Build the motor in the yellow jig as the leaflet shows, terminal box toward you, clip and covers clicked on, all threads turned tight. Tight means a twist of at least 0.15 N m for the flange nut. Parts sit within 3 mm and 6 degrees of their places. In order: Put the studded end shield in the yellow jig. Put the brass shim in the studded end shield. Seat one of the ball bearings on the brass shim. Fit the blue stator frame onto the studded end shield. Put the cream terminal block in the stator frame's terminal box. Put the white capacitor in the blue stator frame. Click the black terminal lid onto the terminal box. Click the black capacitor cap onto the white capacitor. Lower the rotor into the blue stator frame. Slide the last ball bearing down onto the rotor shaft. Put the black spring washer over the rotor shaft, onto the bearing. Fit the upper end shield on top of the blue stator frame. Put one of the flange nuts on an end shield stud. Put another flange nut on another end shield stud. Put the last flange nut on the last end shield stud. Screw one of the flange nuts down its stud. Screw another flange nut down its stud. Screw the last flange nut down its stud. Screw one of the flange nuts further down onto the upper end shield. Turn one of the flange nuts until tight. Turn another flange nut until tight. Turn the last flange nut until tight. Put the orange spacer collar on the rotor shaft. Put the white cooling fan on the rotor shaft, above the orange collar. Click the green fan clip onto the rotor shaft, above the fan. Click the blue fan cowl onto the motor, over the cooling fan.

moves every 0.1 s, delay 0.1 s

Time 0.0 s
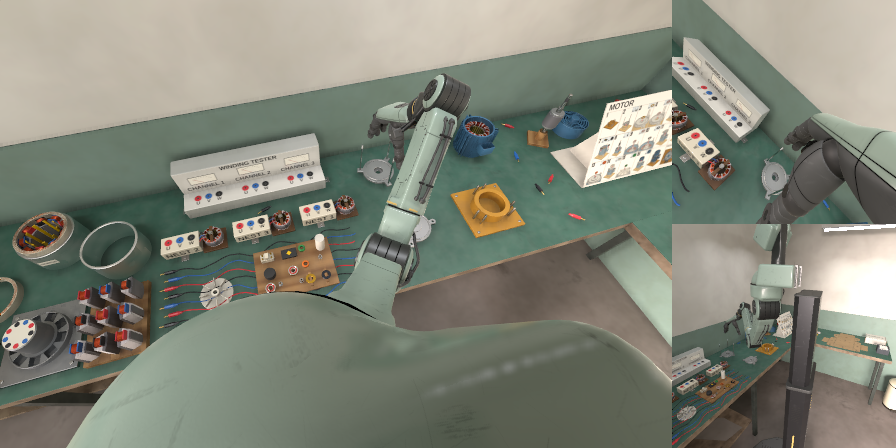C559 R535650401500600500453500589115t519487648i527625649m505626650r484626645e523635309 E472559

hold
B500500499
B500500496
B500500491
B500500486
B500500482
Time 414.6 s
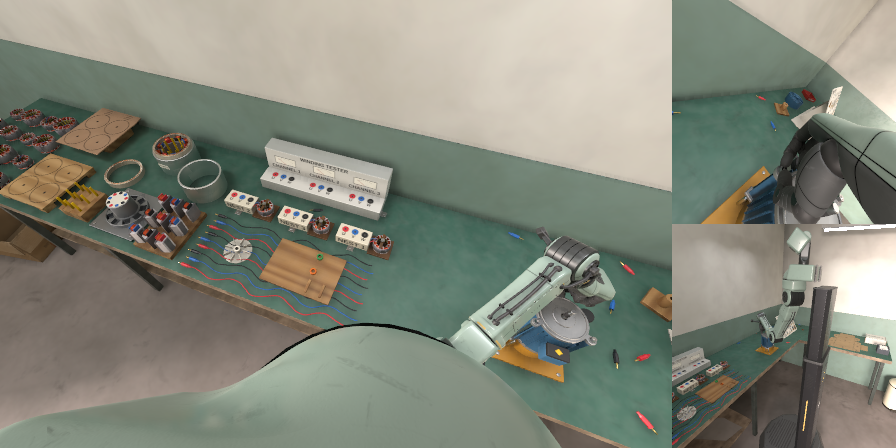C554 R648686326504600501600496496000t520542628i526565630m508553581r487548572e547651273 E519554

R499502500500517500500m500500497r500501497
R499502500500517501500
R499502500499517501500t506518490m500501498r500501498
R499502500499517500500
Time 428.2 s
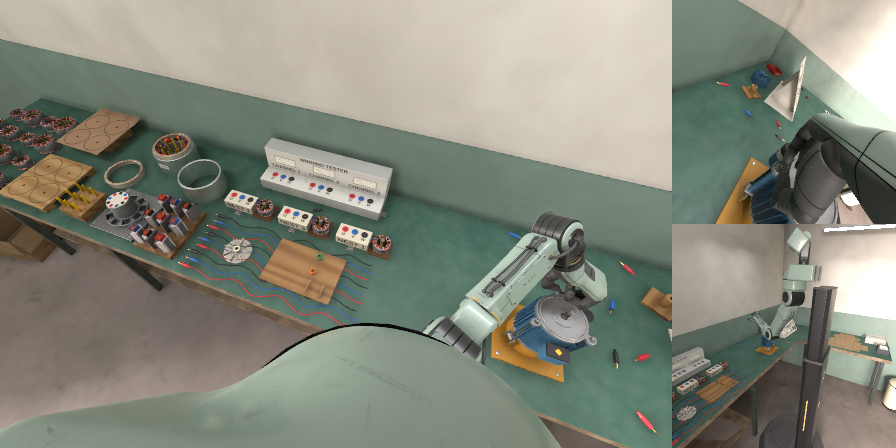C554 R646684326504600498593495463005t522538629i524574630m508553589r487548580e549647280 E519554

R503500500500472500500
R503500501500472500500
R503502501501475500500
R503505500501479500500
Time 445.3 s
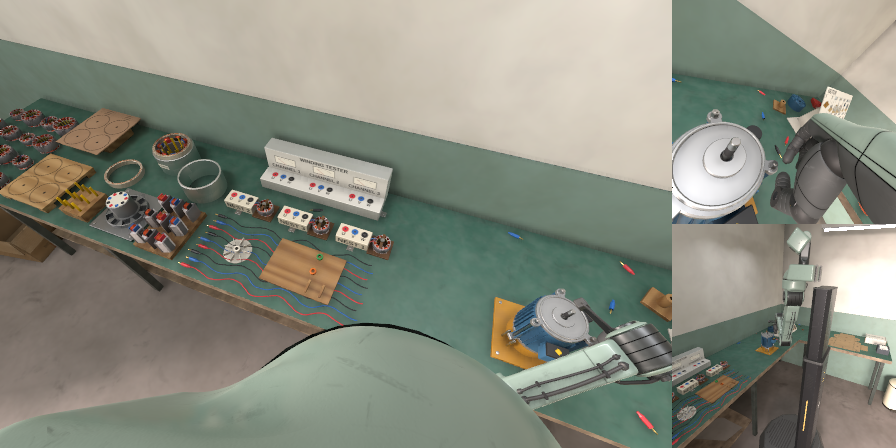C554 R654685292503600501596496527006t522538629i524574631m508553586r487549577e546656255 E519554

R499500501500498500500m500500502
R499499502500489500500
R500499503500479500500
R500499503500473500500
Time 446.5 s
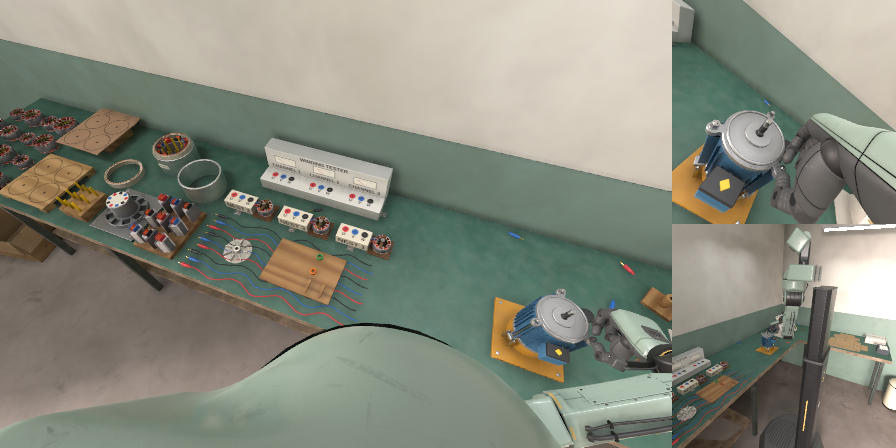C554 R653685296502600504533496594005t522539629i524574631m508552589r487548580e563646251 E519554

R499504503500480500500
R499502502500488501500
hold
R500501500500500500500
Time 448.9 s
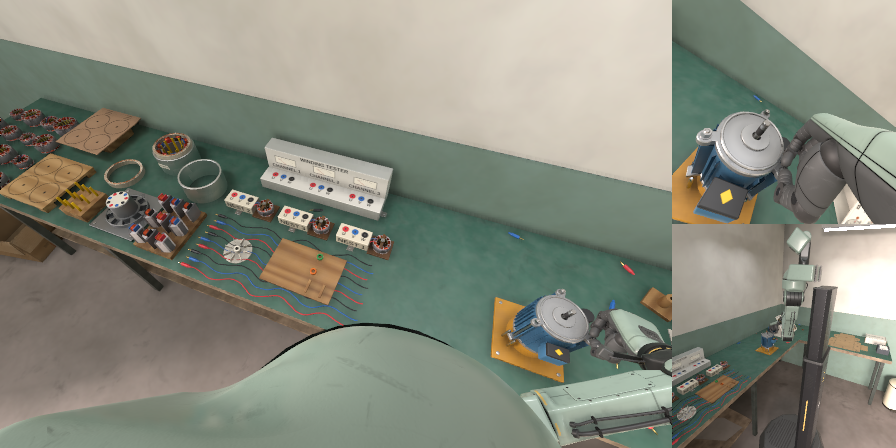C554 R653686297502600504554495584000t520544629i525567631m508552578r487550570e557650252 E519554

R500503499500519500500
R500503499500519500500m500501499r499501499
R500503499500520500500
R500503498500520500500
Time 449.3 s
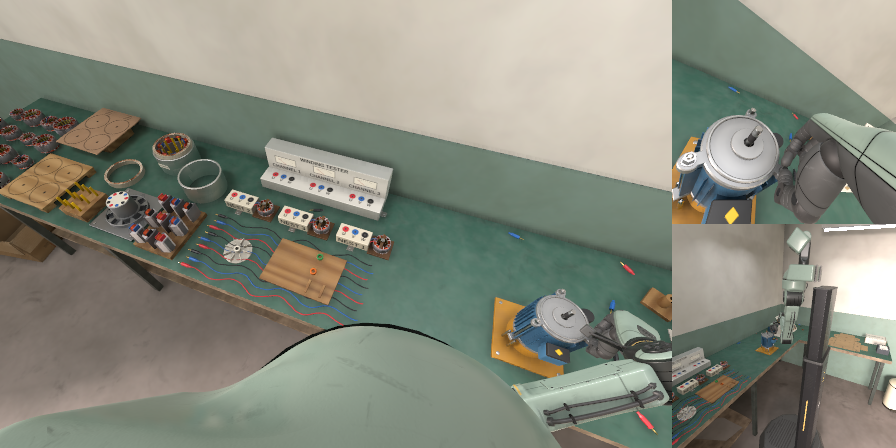C554 R653686296504600503576495565000t519544629i525567631m508553576r487551568e551654253 E519554

R500503498500519500500
R500503498500520501500
R500503498500520501500
R500503498500520500500
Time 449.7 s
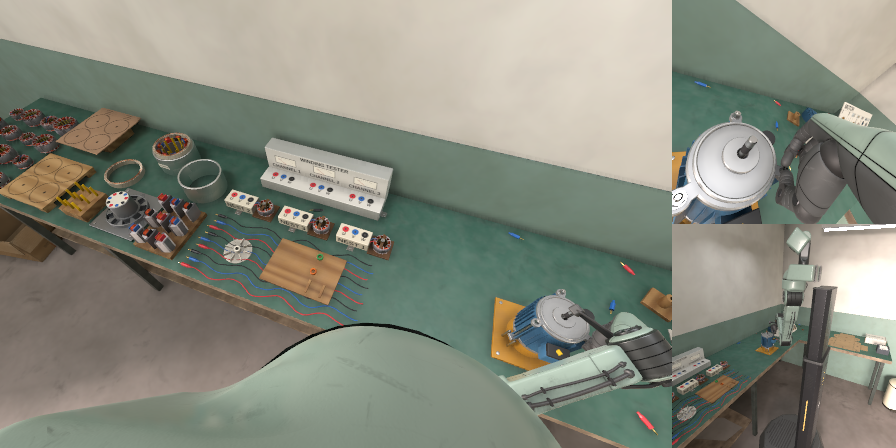C554 R653686296504600502591495541000t517544629i525568631m508554576r486551567e547656255 E519554

R500503497499520500500t512530479
R500503497499520500500
R500503497500520500500
R499503496500519501500
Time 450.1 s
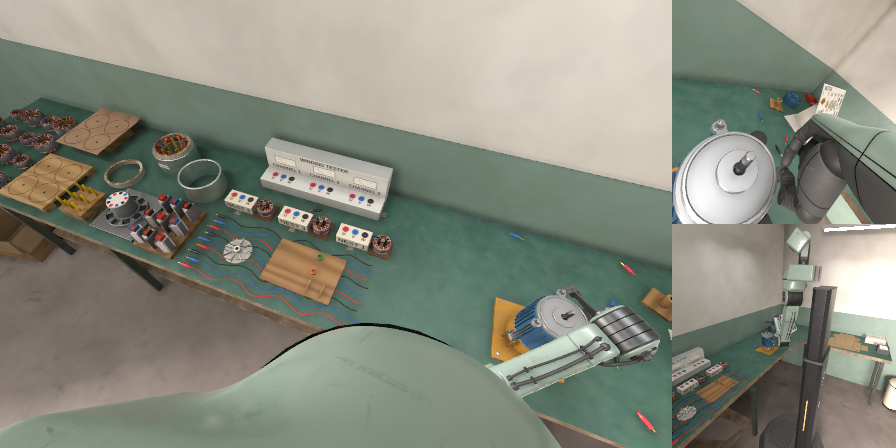C554 R653686296505600501599495514000t515544629i525567631m508554576r486551567e545656258 E519554

R499503496500519501500
R499503496500519500500
R499503496500512500500
hold
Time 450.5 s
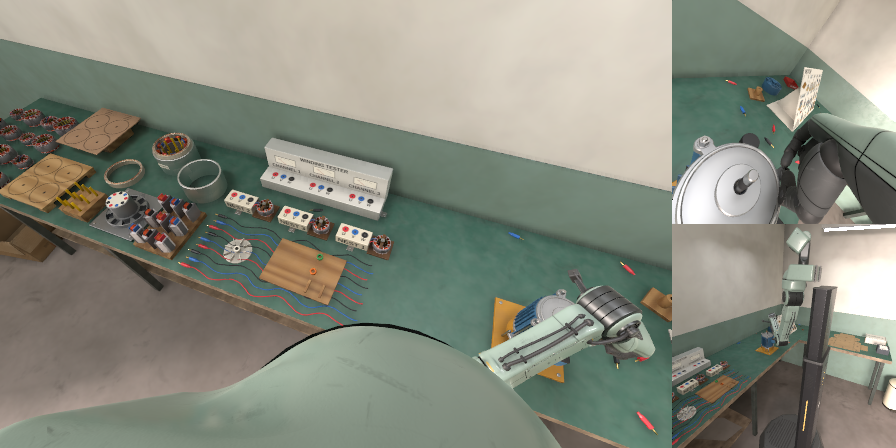C554 R653686296505600500599495486000t515544629i525567631m508554576r486551567e545655261 E519554

hold
R499502496t511523485i504478485
Rt504508496i501492496
R499501496t499500500i500501500
Rt499499500
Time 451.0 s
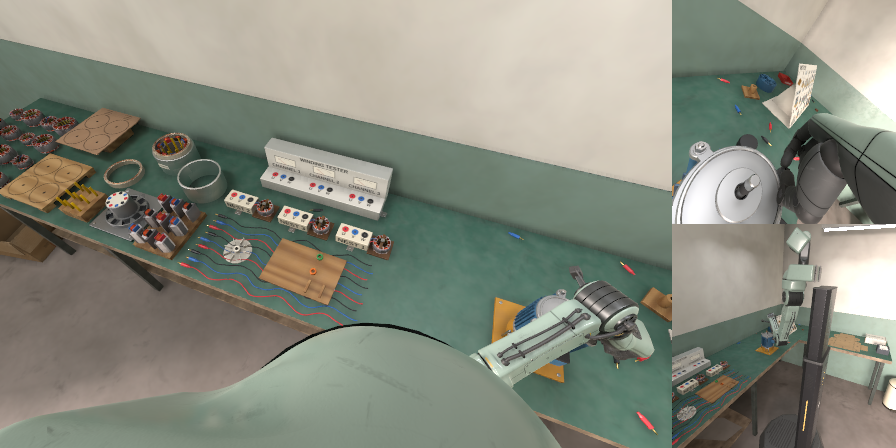C554 R653686296505600500598495483000t517544629i525567631m508554576r486551567e545655262 E519554

R499500495
R500499496t500498500i500501500
R499498495t500496500i500503500
R499497494t502495500i499506500m500499504r500499503
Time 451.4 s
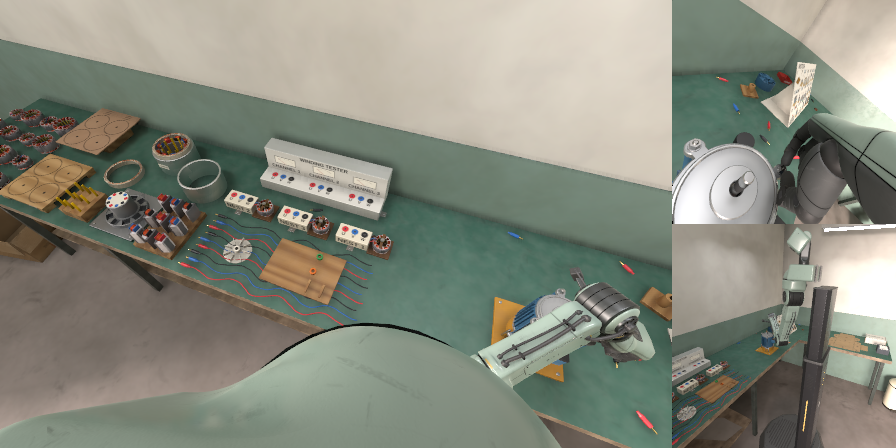C554 R652686295504600500598496483000t516543629i525569631m508554576r486551567e545655262 E519554

R499497493t504497500m500499507r500499506
R499498493t505499500m500500507r501499506
R499499496m500500507r501499507
Rt502500500m500500507r500499506
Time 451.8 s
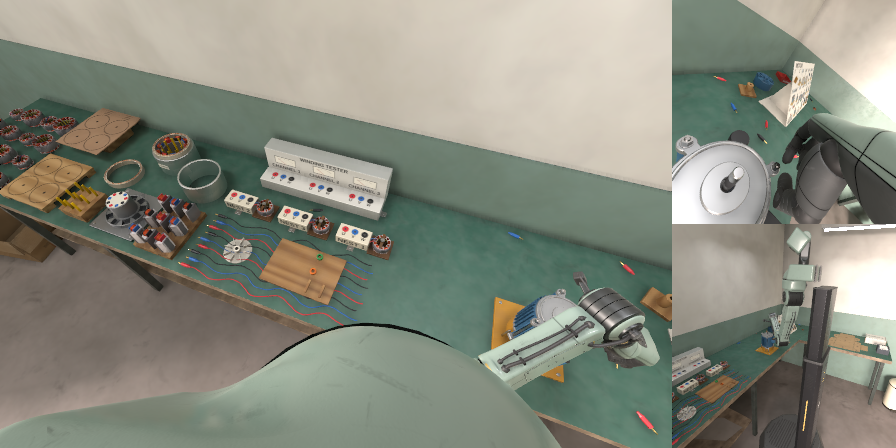C554 R652685292504600500598496483006t519539629i524574631m508553582r486550573e544656260 E519554

Rt501500500r500499505
Rt501500500r500499503
R500500500499499500500m500500501
R500500501499490500500
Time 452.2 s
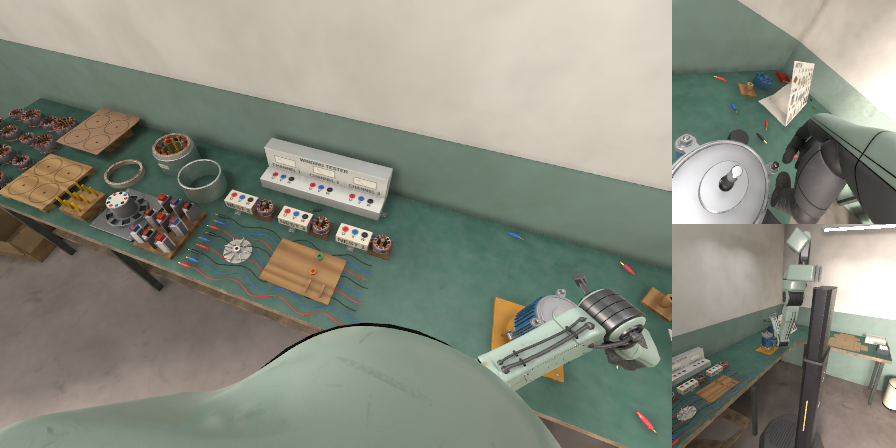C554 R652684292504600500598496483006t522538629i524574631m508553589r487549579e544656260 E519554

R501500502500481500500
R501500502501476500500
R501500503501473500500
R501500503500473500500
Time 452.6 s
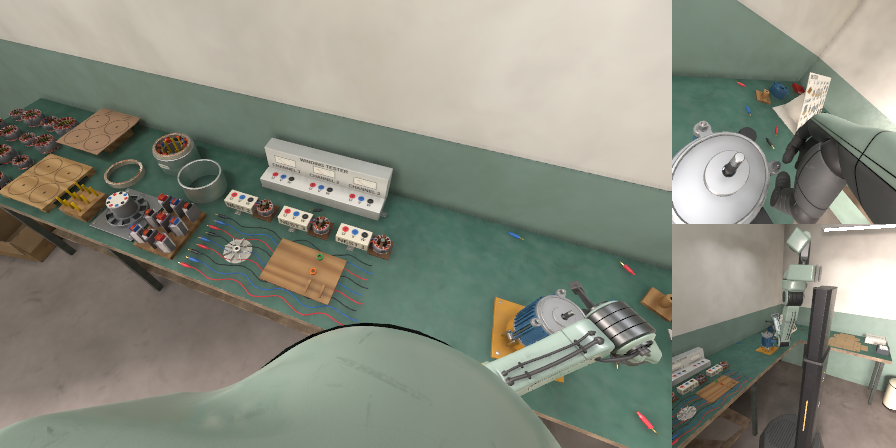C554 R652685293504600500600496507006t522539629i524574631m508553589r487548580e544656258 E519554

R501500504500473500500
R501500504501473500500
R501500503501473500500
R502499503500473500500
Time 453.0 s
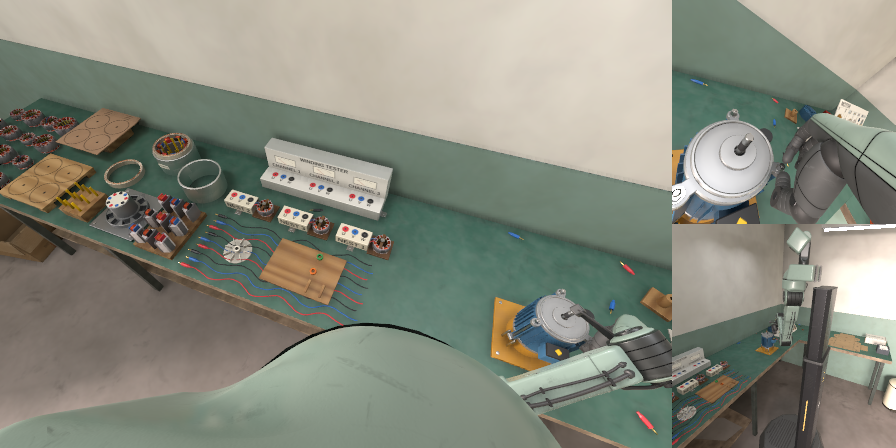C554 R652685295504600502588496547006t522539629i524574631m508553589r487548580e547655254 E519554

R502500503500473500500
R501502503501477500500
R500504502501482500500
R500503501500490500500
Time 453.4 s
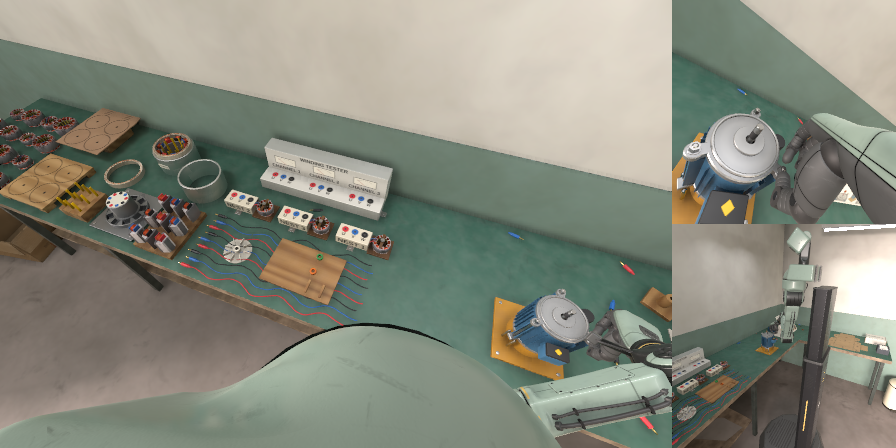C554 R653685296503600503563495577006t522539629i524574631m508553589r487548580e554652252 E519554

R500501500500497500500
hold
hold
Rt500501500i499498499
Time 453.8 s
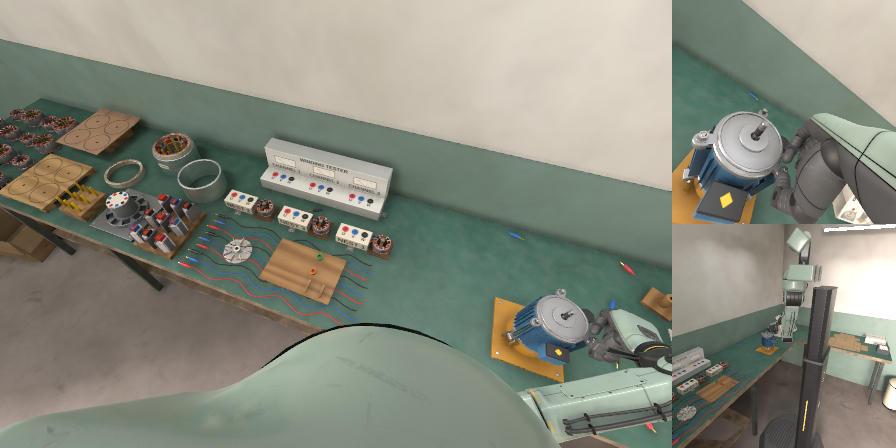C554 R653686296503600504556495583006t522539629i524574631m508553589r487548580e556651252 E519554

R500500500500500501500t500504500i500494499
R500500500t500504500i500495500
Rt500504500i500495500
Rt500498500i500495500
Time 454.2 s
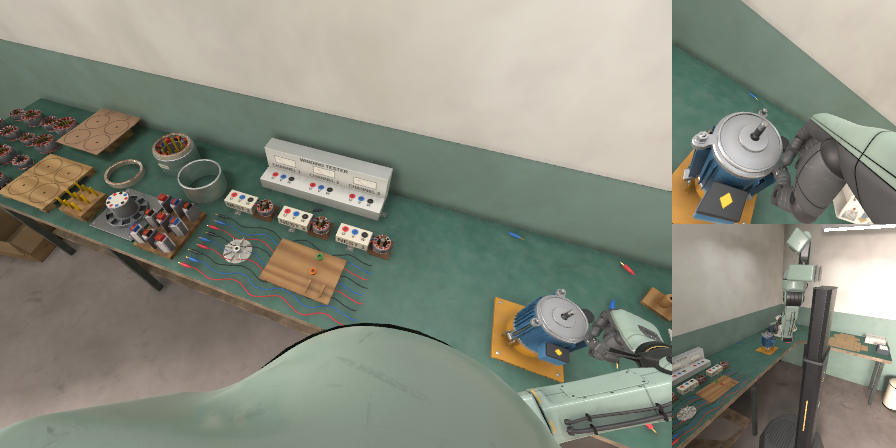C554 R653686296502600504556496583001t522541629i524570631m508553589r487548580e557650252 E519554

R500500500i500495500
Rt500500499i500499500
R500501500500501500500t501512494i502490493m500500498r500500498
R499501499500507500500t503524488i504481486m500500496r500500496
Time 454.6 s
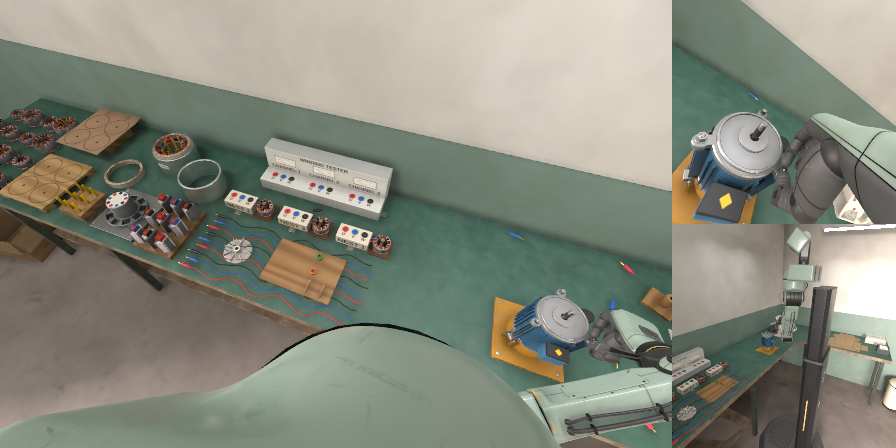C554 R653686296502600504556496583000t522540628i525567631m508553589r487548580e557650252 E519554

R499500499500514500500t505529482i506475481
R499500499500517500500i506475481m500500496r500500496
R499501500500517500500t506530481i506473479m500500496r500500497
R500501500500516500500m500500496r500500497
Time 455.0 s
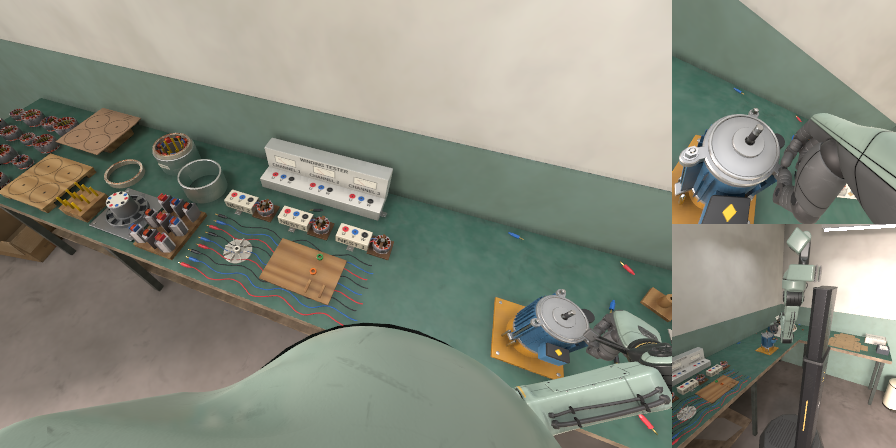C554 R653686296503600503572496569000t521543628i525566631m508553584r487548575e553653252 E519554

R500502499500516500500m500500496r500501497
R500502499500517500500
R500502499499518500500m500500496r500501497
R500502499499517500500
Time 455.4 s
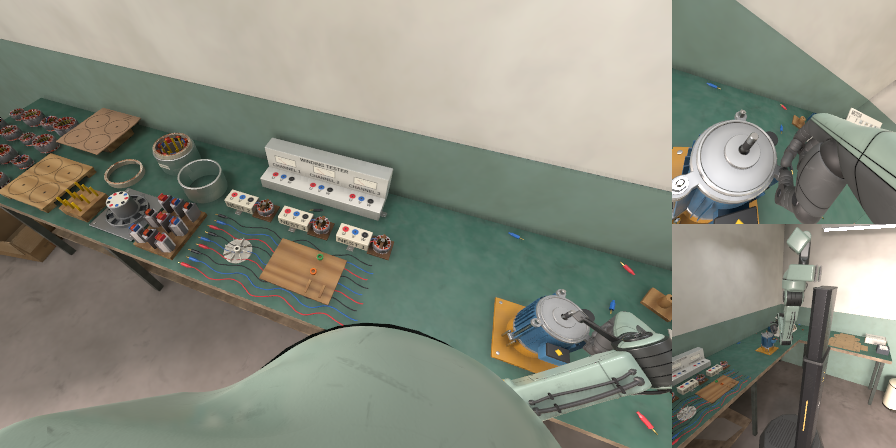C554 R653686296504600503587495550000t518543629i525567631m508553580r487549571e548655254 E519554

R500502498500517500500t510530479m500501497r500501497
R500502498500517500500
R500502498500516500500
R500502497500511500500r500502499
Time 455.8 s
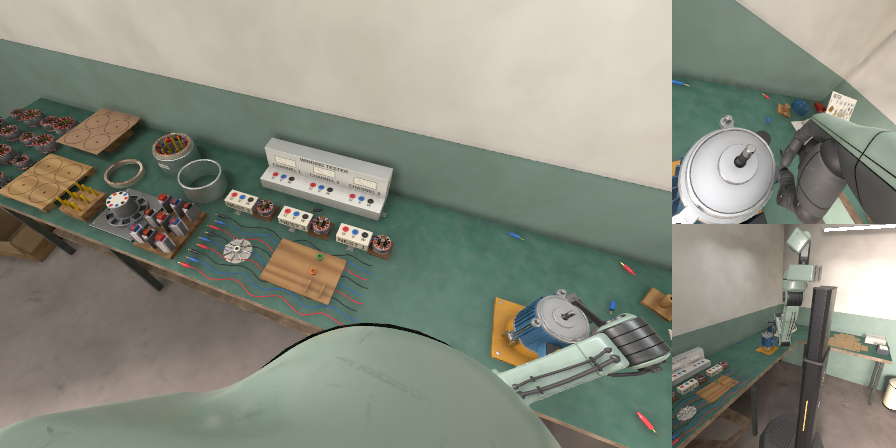C554 R653686296505600502596495527000t516543629i525567631m508554576r487550568e545656256 E519554

hold
hold
Rt510524486i504478485
R500501497499500501500t504509496i501492496r500499500
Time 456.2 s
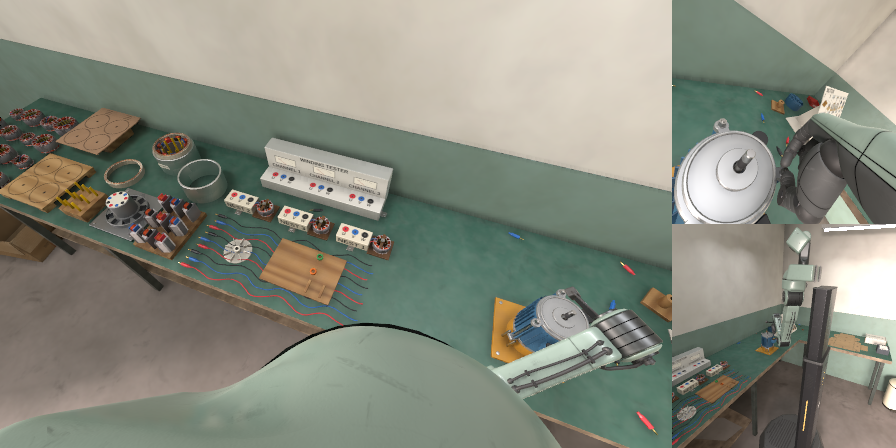C554 R653685296505600502598495521000t516543629i525567631m508554576r487552567e544656257 E519554

Rt500499500i500501500
R500500497
R500500496t500499500
R501499497t500498500i500501500
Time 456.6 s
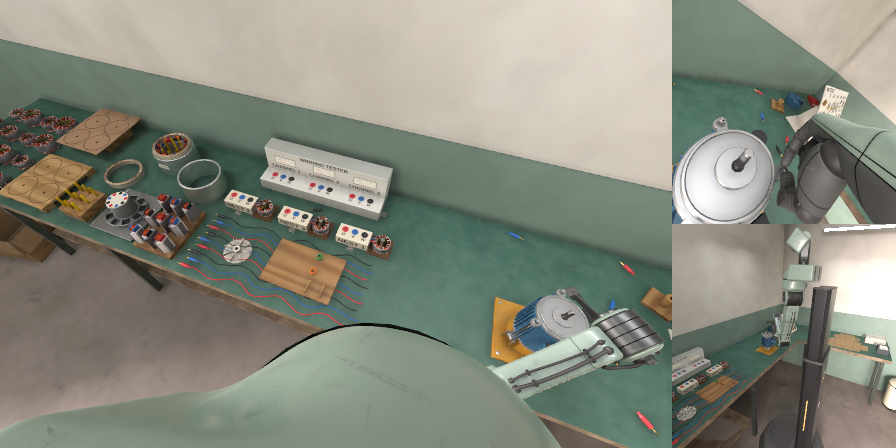C554 R653685296504600501598496521000t516543629i525568631m508554576r487551567e545656257 E519554

R501498496t500496500i500503500
R501497494t502494500i499508499m500499504r500499504
R501498493t504497500i499506499m500499508r500498507
R501499493t505499500m500498509r500498509
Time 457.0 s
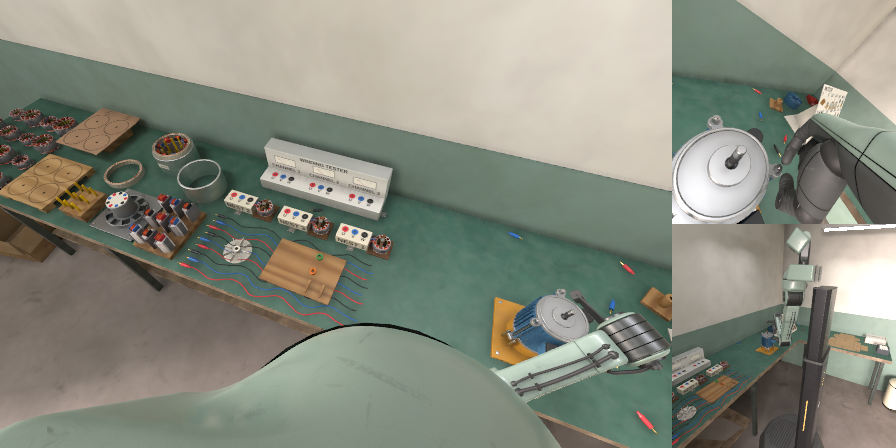C554 R653685293504600501598496521006t517538629i525573631m508553578r487550569e545656256 E519554

R501499496t504501500i499500500m500500507r500499507
Rm500500505r500499505
Rm500501504
Rt501500500r500500502
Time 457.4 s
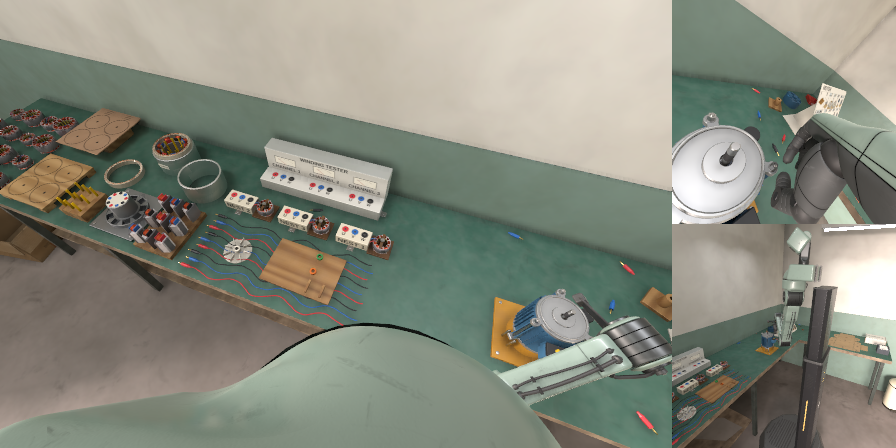C554 R654684292504600501598496521006t521538629i524575631m508552588r487548578e545656256 E519554

R500500500500499500500
R499500502500491500500
R499500504500482500500
R500500504500477500500
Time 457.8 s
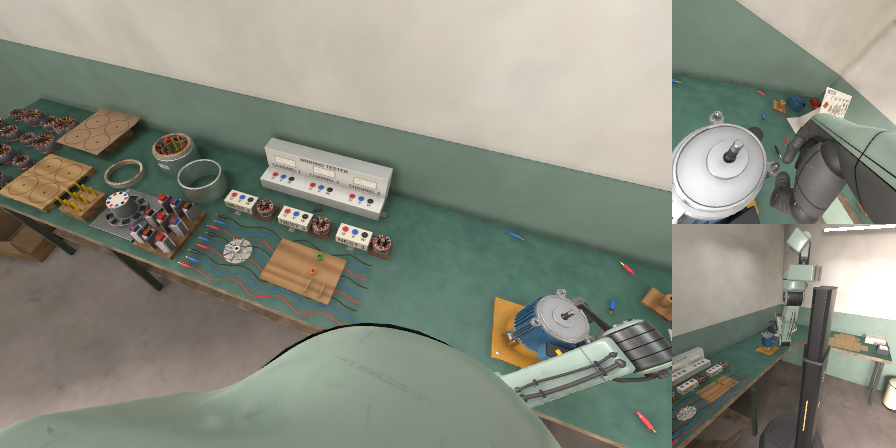C554 R653684293504600501595496530006t522538629i524575631m508553589r487549580e545656256 E519554

R500500505501475500500
R500500505501475500500
R499500505500475500500
R499502505500479500500
